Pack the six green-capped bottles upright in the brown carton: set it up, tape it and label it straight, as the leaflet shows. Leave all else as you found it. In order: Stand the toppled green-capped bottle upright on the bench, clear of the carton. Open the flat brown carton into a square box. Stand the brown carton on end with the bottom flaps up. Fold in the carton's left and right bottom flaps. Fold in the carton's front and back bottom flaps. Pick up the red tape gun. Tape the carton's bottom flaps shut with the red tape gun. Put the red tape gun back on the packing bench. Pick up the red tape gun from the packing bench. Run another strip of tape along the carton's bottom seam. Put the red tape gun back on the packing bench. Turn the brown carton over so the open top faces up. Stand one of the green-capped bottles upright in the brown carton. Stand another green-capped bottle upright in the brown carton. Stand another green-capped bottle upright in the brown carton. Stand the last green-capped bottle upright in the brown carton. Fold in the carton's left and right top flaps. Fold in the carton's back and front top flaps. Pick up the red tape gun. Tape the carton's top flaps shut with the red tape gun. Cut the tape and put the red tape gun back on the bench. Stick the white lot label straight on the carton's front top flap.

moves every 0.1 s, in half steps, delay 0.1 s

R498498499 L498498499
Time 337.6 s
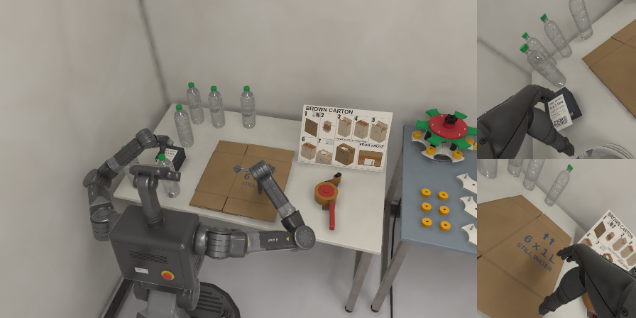C547 R501832527500600500520500598096t515488623i521606624m504606625r487607622l472604602e534825448 L386828575500600500480500402096t515512623i521394624m504394625r487393622l472396602e316817523

hold
B501499499
B502497498
B502496498
B503495497
B503494496
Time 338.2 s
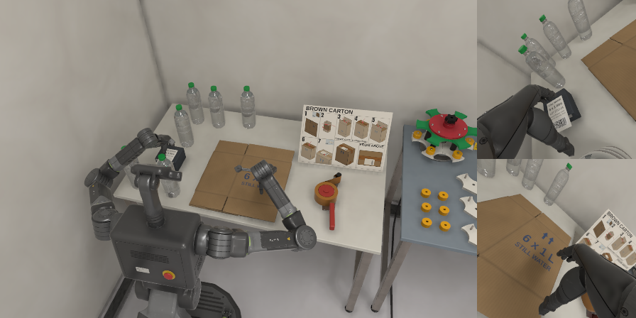C547 R503833527500600500521500598096t515488623i521606624m504606625r487607622l472604602e535825448 L388828576500600500479500402096t515512623i521394624m504394625r487393622l472396602e318817524

B504493495
B504493495
B505492495
B505491495
B505491495
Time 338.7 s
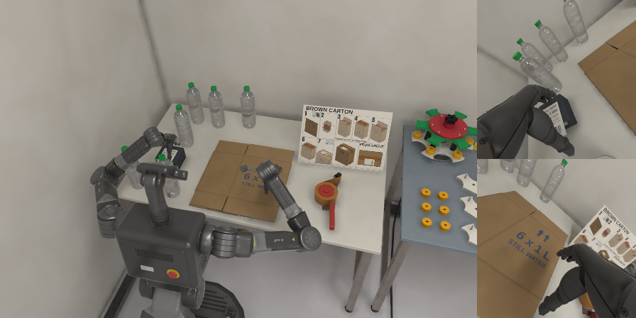C547 R509832527500600500523500597096t515488623i521606624m504606625r487607622l472604602e540825447 L395828577500600500477500403096t515512623i521394624m504394625r487393622l472396602e324817527

B505491494
B505491494
B505491494
B505492495
B505493495
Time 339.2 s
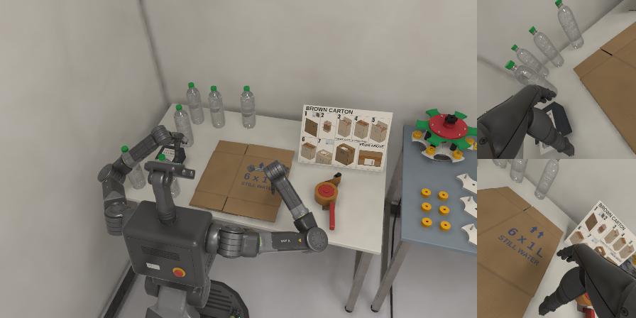C547 R516832526500600500525500597096t515488623i521606624m504606625r487607622l472604602e545825446 L404828579500600500475500403096t515512623i521394624m504394625r487393622l472396602e331817530

B504493496
B503494496
B503495497
B502496498
B501497499
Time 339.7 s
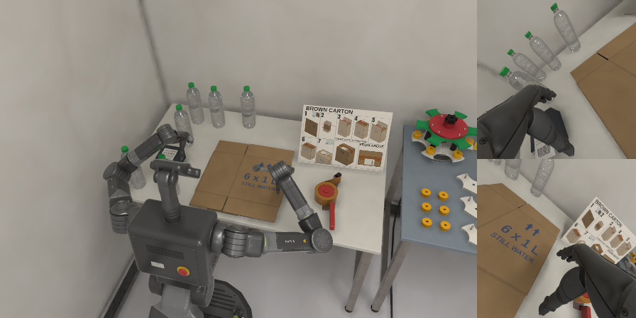C547 R522832526500600500526500596096t515488623i521606624m504606625r487607622l472604602e550825445 L409828580500600500474500403096t515512623i521394624m504394625r487393622l472396602e337817532

hold
hold
hold
B501500499
B501499499
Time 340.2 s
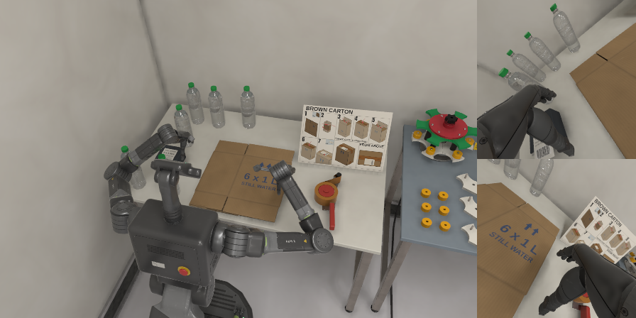C547 R522832526500600500526500596096t515488623i521606624m504606625r487607622l472604602e550825445 L410828580500600500474500404096t515512623i521394624m504394625r487393622l472396602e338817533

hold
B501498499
hold
B502498498
B502497498
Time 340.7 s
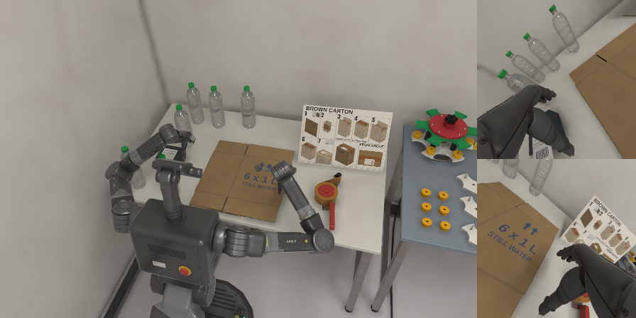C547 R523833526500600500527500596096t515488623i521606624m504606625r487607622l472604602e551825444 L412828581500600500473500404096t515512623i521394624m504394625r487393622l472396602e339817533

B502497498
B501497498
B502497498
B502496498
B502496498
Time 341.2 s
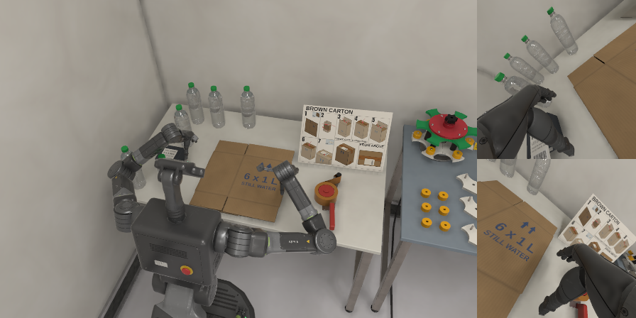C547 R526832525500600500528500596096t515488623i521606624m504606625r487607622l472604602e553825444 L415828581500600500473500404096t515512623i521394624m504394625r487393622l472396602e342817534

B502496498
B502496497
B502496497
B503496497
B503496497
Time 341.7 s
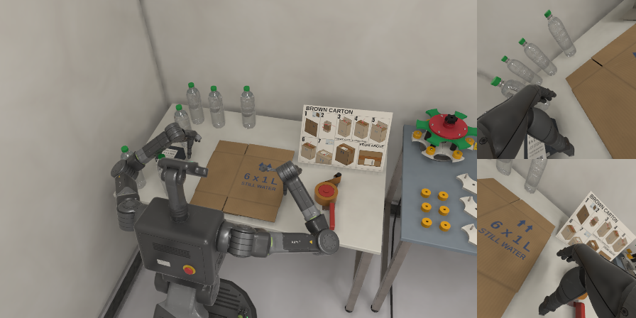C547 R529832525500600500528500596096t515488623i521606624m504606625r487607622l472604602e556825443 L419828582500600500472500404096t515512623i521394624m504394625r487393622l472396602e345817536

B503495497
B503495497
B503495497
B502495497
B502495497
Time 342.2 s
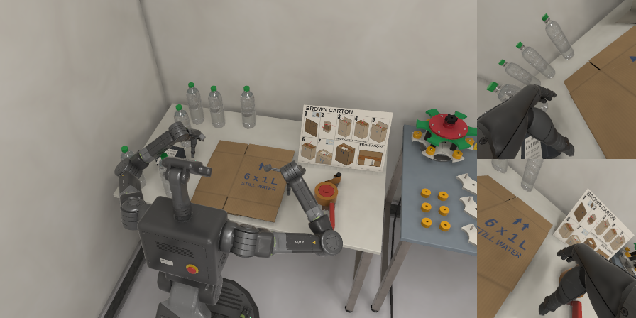C547 R533832524500600500530500596096t515488623i521606624m504606625r487607622l472604602e559825442 L423828583500600500471500404096t515512623i521394624m504394625r487393622l472396602e349817537

B503496497
B503496497
B503495497
B503495497
B503495497
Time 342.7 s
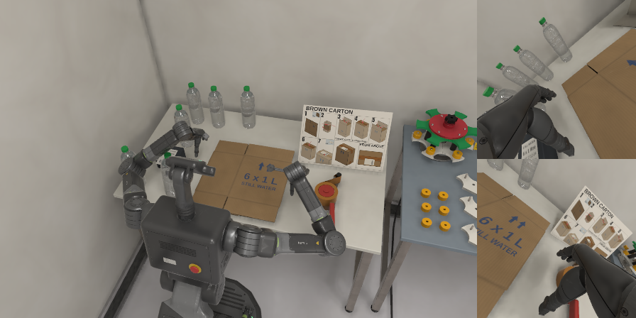C547 R537833524500600500531500595096t515488623i521606624m504606625r487607622l472604602e562825442 L428828584500600500470500405096t515512623i521394624m504394625r487393622l472396602e353816539

B502496497
B502496498
B502496498
B502496498
B502496497
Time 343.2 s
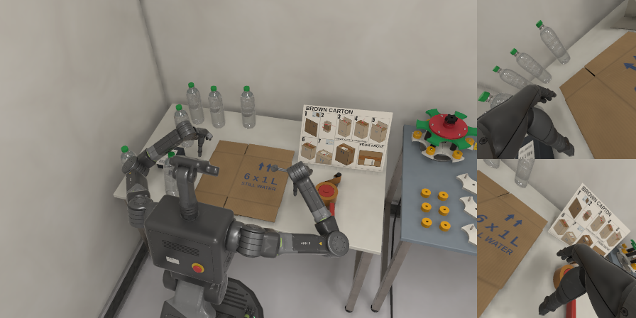C547 R541833523500600500532500595096t515488623i521606624m504606625r487607622l472604602e564825441 L432828584500600500469500405096t515512623i521394624m504394625r487393622l472396602e357817540

B502497498
B502497498
B502497498
B502497498
B501498499
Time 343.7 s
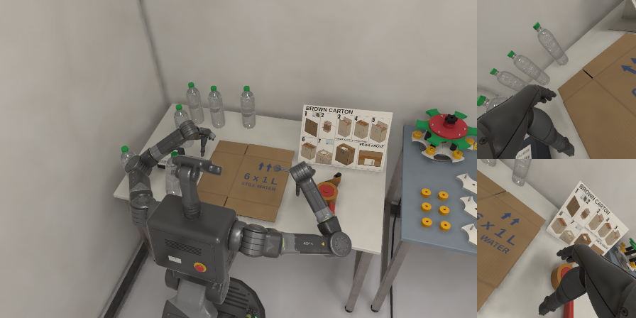C547 R543832523500600500532500595096t515488623i521606624m504606625r487607622l472604602e567825440 L435828585500600500468500405096t515512623i521394624m504394625r487393622l472396602e360817541

B501498499
B501498499
B501498499
hold
B501499499
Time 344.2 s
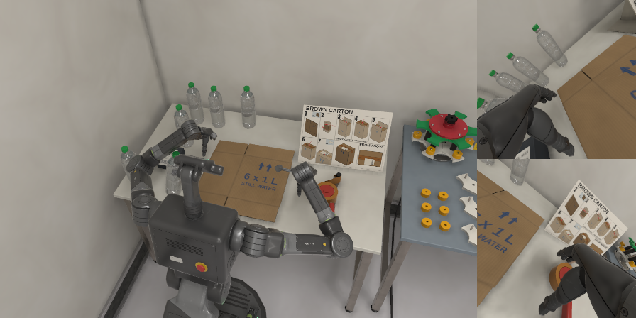C547 R545832523500600500533500595096t515488623i521606624m504606625r487607622l472604602e568825440 L437828585500600500467500405096t515512623i521394624m504394625r487393622l472396602e361817542

hold
hold
hold
B501499499
B502497498
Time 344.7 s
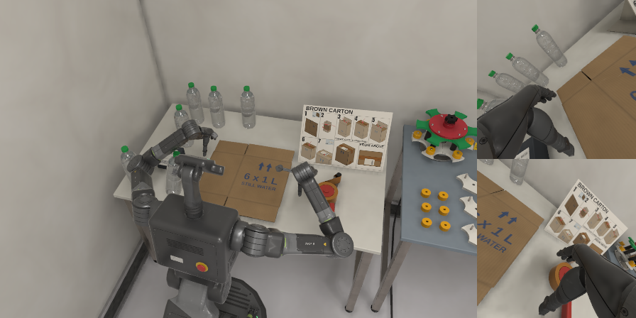C547 R545832523500600500533500594096t515488623i521606624m504606625r487607622l472604602e568825440 L437828585500600500467500406096t515512623i521394624m504394625r487393622l472396602e362817542

B502495497
B503494497
B504494496
B504493495
B504492495
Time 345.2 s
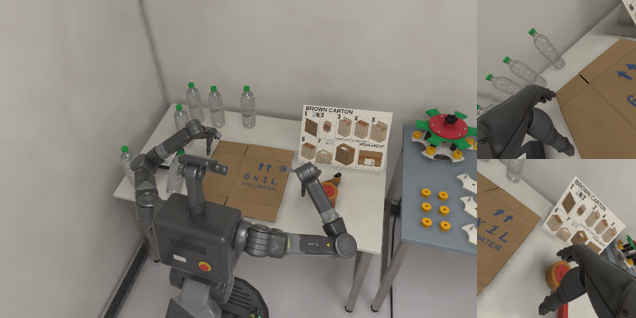C547 R550832522500600500534500594096t515488623i521606624m504606625r487607622l472604602e571825439 L442828585500600500466500406096t515512623i521394624m504394625r487393622l472396602e366817543

B505491495
B505491494
B505491494
B505492494
B505492495
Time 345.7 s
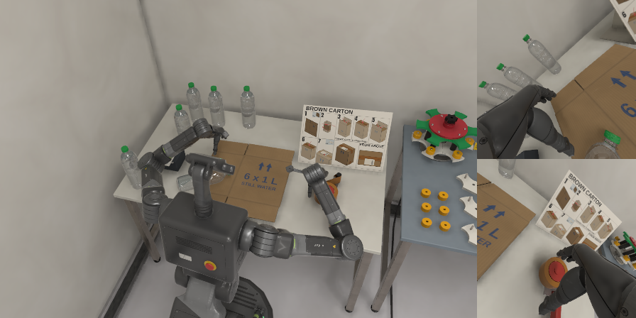C547 R557833520500600500536500593096t515488623i521606624m504606625r487607622l472604602e576825437 L451828586500600500464500407096t515512623i521394624m504394625r487393622l472396602e374817545

B505492495
B504493496
B503494496
B503495497
B502497498
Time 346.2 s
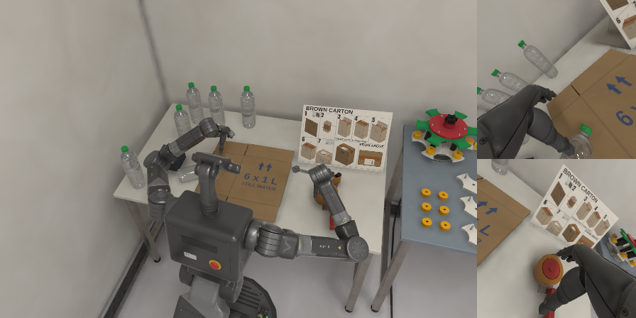C547 R563833519500600500538500593096t515488623i521606624m504606625r487607622l472604602e581825435 L458828587500600500462500407096t515512623i521394624m504394625r487393622l472396602e380817547

B501498499
B501498499
B504493496
B509484489
B516472482
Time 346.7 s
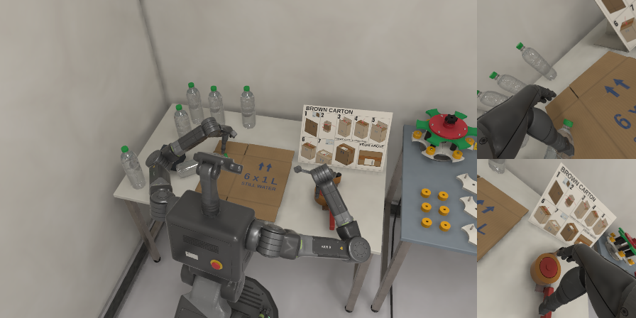C547 R566832518500600500539500592096t515488623i521606624m504606625r487607622l472604602e583825434 L461828587500600500462500408096t515512623i521394624m504394625r487393622l472396602e383817548

B521462476
B526454472
B528449468
B530445465
B530444465
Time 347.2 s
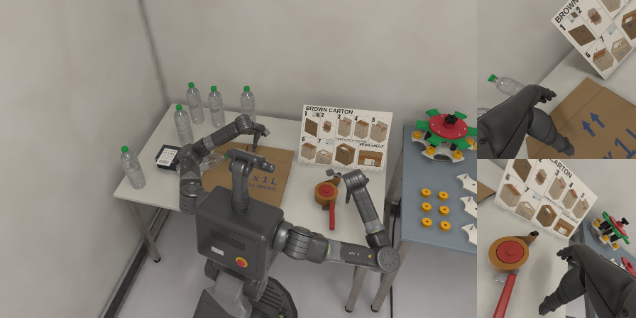C547 R601833508500600500548500588096t515488623i521606624m504606625r487607622l472604602e606825424 L504828587500600500452500412096t515512623i521394624m504394625r487393622l472396602e418817556

B529446466
B527450469
B524456472
B520464477
B514475484
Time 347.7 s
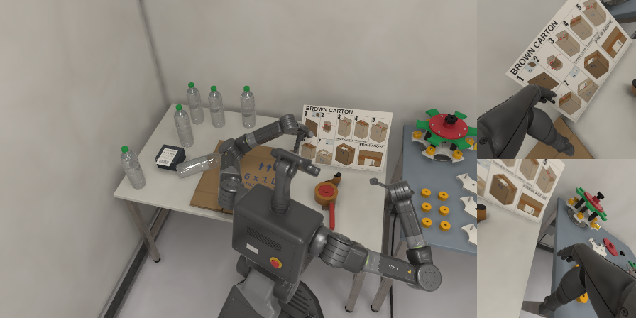C547 R640833492499600500558500581096t515488623i521606624m504606625r487607622l472604602e636825407 L553828582500600500442500418096t515512623i521394624m504394625r487393622l472396602e465817562

B508486491
hold
hold
hold
hold
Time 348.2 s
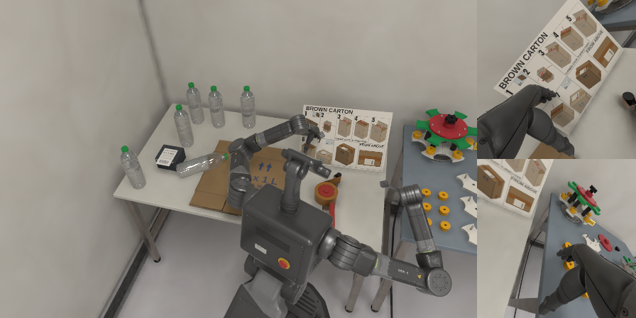C547 R645832488500600500560500580096t515488623i521606624m504606625r487607622l472604602e643825402 L561828580500600500440500420096t515512623i521394624m504394625r487393622l472396602e477817562

hold
hold
hold
hold
hold
